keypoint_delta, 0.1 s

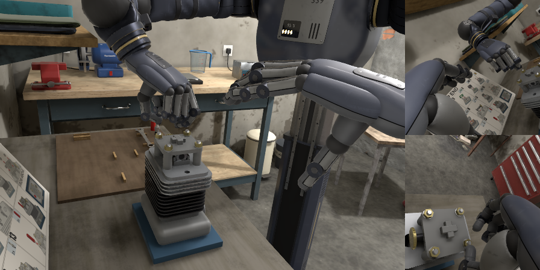R -49 193 515, -1 100 0, 97 1 -26, 11, tips 17 28 106, 17 66 108, 7 44 74, -10 41 66, -22 39 59. L 90 120 319, -51 76 40, 60 65 -47, 96, tips 15 12 123, 21 -106 124, 4 -107 125, -13 -107 121, -28 -103 103. Base. Camera 1286, 3 36 93, 100 -7 0

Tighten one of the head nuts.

R493498517499500511501500492t500499500i500500500m500500500r500500500l500500500 L500500500500499500500500501t500499501i500500500m500501500l500498500 B500500500
